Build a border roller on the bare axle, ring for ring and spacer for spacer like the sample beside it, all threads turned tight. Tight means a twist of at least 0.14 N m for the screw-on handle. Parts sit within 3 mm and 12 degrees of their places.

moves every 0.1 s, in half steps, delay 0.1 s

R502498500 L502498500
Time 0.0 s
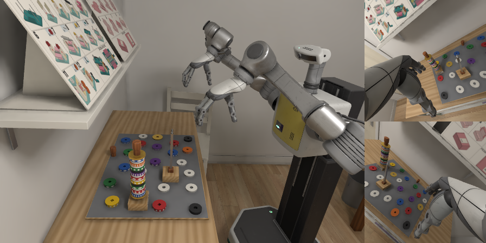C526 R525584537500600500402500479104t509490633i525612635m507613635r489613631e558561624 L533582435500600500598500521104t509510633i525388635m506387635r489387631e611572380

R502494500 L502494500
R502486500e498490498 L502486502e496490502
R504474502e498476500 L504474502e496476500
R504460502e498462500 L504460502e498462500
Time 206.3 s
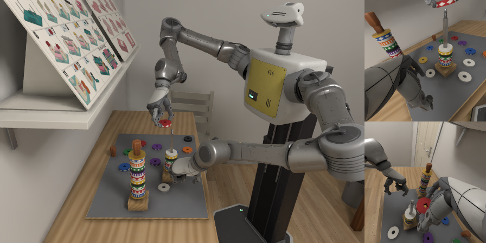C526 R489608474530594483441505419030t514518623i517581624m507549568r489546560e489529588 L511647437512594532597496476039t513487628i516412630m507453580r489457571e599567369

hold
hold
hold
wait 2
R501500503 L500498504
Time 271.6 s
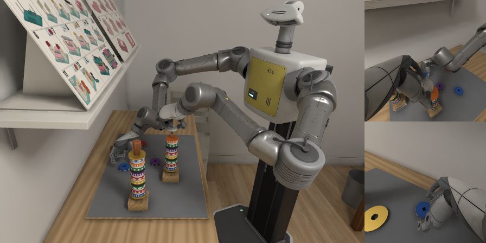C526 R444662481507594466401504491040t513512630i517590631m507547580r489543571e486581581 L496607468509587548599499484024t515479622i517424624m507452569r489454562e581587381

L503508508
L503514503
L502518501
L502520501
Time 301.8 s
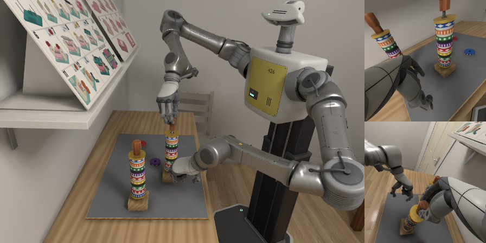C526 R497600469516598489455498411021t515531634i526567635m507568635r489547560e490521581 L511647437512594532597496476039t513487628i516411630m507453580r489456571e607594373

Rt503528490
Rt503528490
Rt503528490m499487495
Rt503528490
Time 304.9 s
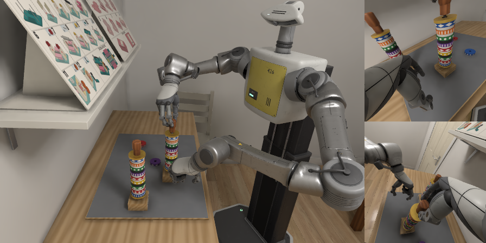C526 R496603469516598490455498411036t514524634i526576635m506576635r489546563e487587579 L510647437512594532597496476039t513487628i516411630m507453580r489456571e607594373

Rm501500500r500499506
Ri500499500
R504498502502500505500r500500503
R504498500507500514500
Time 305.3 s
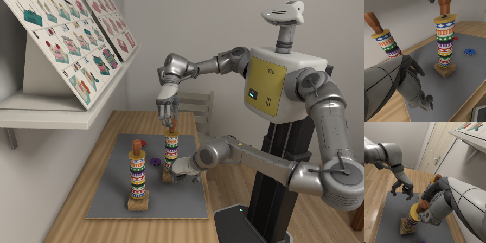C526 R496603469516598490455498411038t514524634i526578635m507578635r489544570e487586579 L510647437512594532597496476039t513487628i516411630m507453580r489456571e607594373

R505498498511500520500
R506496496513500521500
R507496499512494518500
R506498500506478511500
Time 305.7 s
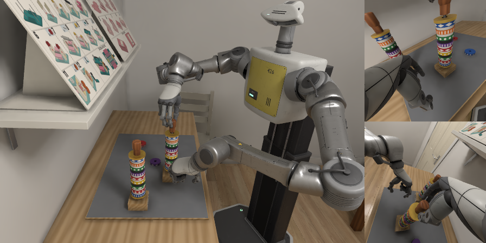C526 R497602469503600498455500411038t514524634i526578635m507578635r489544571e486582573 L511647437512594532597496476039t513487628i516411630m507453580r489456571e607594373

R503498503501456503500
R500500504500428500500
R500498504500408500500
R500498504498402499500e496482498
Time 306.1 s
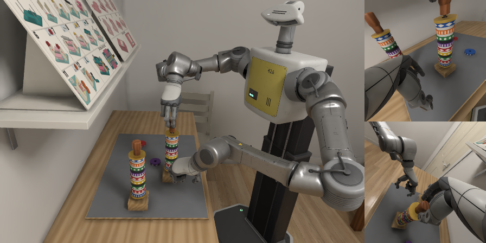C526 R497603469499600501492501400038t514524634i526578635m507578635r489544571e485578577 L510647437512594532597496476039t513487628i516411630m507453580r489456571e607594373

R499496502499400497500
R502498501499400497500
R503496499499400497500
R504496502499400497500
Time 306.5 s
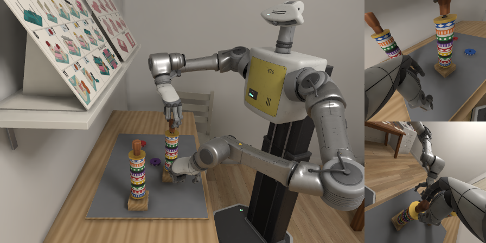C526 R497603469499600500559501420038t514524634i526578635m507578635r489544571e484575569 L510647437512594532597496476039t513487628i516411630m507453580r489456571e607594373

R504496502501398498500
R503498503500398500500
R504496502500410500500e506464416
R504496502502432501500e503444439
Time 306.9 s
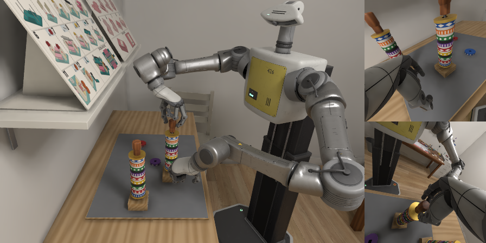C526 R497603469500600499598500479038t514524634i526578635m507578635r489544571e485571553 L510647437512594532597496476039t513487628i516411630m507453580r489456571e607594373

R501496503502458501500e502444464
hold
R500498504500496500500
hold
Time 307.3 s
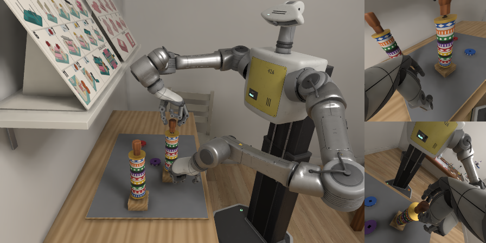C526 R497602469500600500600500504038t514524634i526578635m507578635r489544571e485564548 L511647437512594533597496476039t513487628i516411630m507453580r489456571e607594373

hold
Rt500502500i500498500m500497500
R503498503t501504500i500496500m500495500
Rm500495500
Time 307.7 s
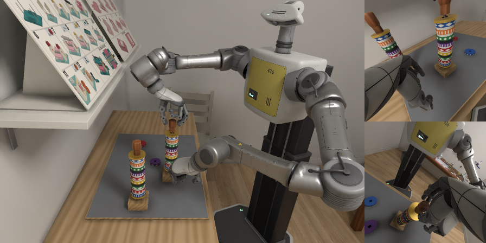C526 R497602469500600500600500504035t514525634i526577635m507576635r489544571e485564548 L510647437512594533597496476039t513487628i516411630m507453580r489456571e608594373

Rt500503500i500496500m500495500
Rt500503500i500496500m500495500
Ri500496500m500495500
Rt500503500i500496500m500495500
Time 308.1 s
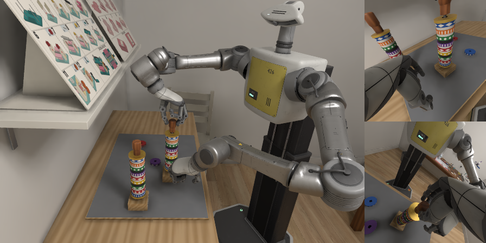C526 R497602469500600500600500504026t515528634i526572635m507570636r489544571e485564548 L511647437512594533597496476039t513487628i516411630m507453580r489456571e608594373

Rt500498500i500496500m500500499
Ri500496500m500501499
Ri500495500
Rt500504500i499499500m500498500
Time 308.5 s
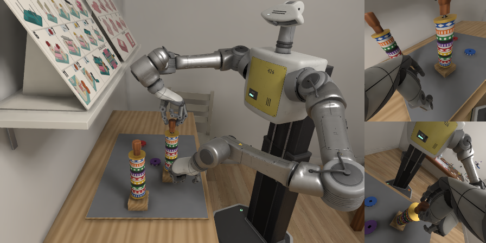C526 R497602469500600500600500504026t515526634i526568635m507570635r489544571e485564548 L511647437512594533597496476039t513487628i516411630m507453580r489456571e608594373

Rt501509499i499498499m500495499r500500498
Rt501508499i499500499m500496499r500500497
Rt500506499i499497499r500500497
R501500503500506500500t500507499m499496499r500500497
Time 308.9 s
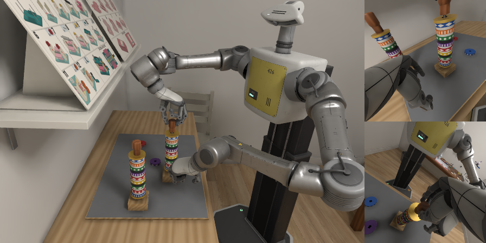C526 R497602469500600500600500504024t515529634i526568635m507569635r489544569e485564548 L511647437512594533597496476039t513487628i516411630m507453580r489456571e607594373

R501500503500522500500t500508498i499495498m499495498r500500497
R500500504500548500500t500508498i500496499r500500497
R500500504500580500500t500509498i500495499r500501497
R500500504500602500500t500511497m500495498r500501497e490502598
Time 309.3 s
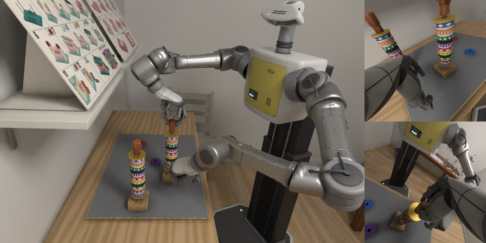C526 R497602469500600500598500480023t515529634i526567635m506568635r489544565e484565557 L511647437512594533597496475039t513487628i516411630m507453580r489456571e607594373

R500500504498612499500t500512497i499494498m500494498r500501497
R502500505498614499500t500512497r500501497
R503500503497614501500t500511497
R501500503497614501500t500511497r500501499
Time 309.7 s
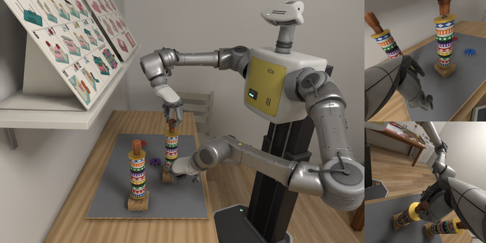C526 R497603469500600502555501416022t515529634i526567635m506568635r489545561e483562576 L511647437512594533597496476039t513487628i516411630m507453580r489456571e608594373

R504500502497614501500t500512497r500501499
R504500502497612501500t500512497
R502500501497614501500t499512497
R502498501497614501500t499512497
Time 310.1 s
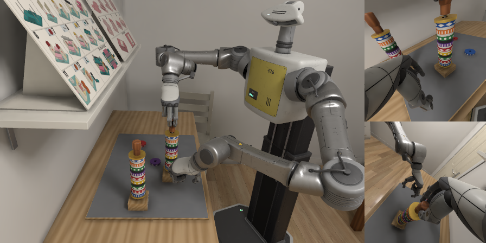C526 R497603469500600501478501403022t515529634i526567635m506568635r489546560e483564579 L511647437512594532597496476039t513487628i516411630m507453580r489456571e607594373

R502498501499614502500t499512497
R502498501499614502500t499512497
R504500500501614503500t499512497e502466395
R504498502501602503500t499512497e505418403 Le497496501
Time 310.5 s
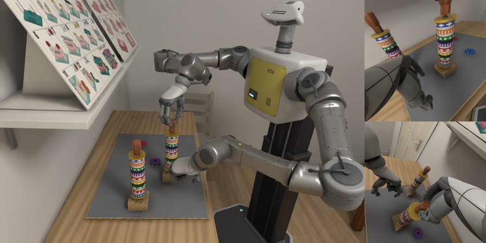C526 R497603469502600499414501450022t515529634i526567635m506568635r489546560e483563561 L510647437512594532597496476039t513487628i516411630m507453580r489456571e607594373

R501498503503574503500t499512497e507408429
R500498504504544502500t499512497e509432456
R500498504502520501500t499512497
Rt498508498i499497499m500496499
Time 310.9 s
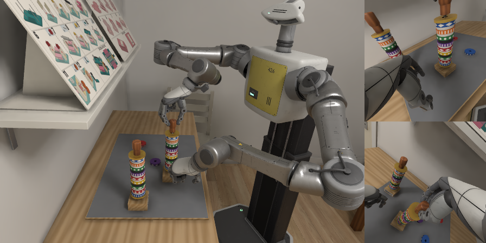C526 R497603469500600500400500494022t515529634i526567635m506568635r489546560e484549551 L511647437512594533597496476039t513487628i516411630m507453580r489456571e607594373

Rt498508498
Rt498508498
Rt498508498
Rt498506499m500497499
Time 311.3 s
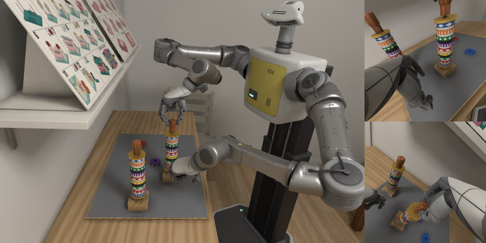C526 R497603469500600500400500495023t515529634i526568635m507568635r489546560e484549551 L510647437512594533597496476039t513487628i516411630m507453580r489456571e607594373

R501498503t499502500i500499500m500499500
Rt500499500i500501500m500501500
hold
Rt500499500i500501500m500501500
Ri500501500m500501500
Rt500497500i500503500m500503500
Rt499496500i500504500m500504500
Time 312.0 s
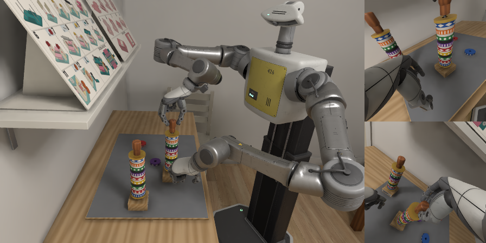C526 R497603469500600500400500495027t515527634i526570635m507571635r489546560e484549551 L511647437512594533597496476039t513487628i516411630m507453580r489456571e607594373

Rt500498500i500504500m500504500r500499502
Ri500504500m500504500r500499505
Rt500501500r500499506
R501498503500486500500r500499506e499484513
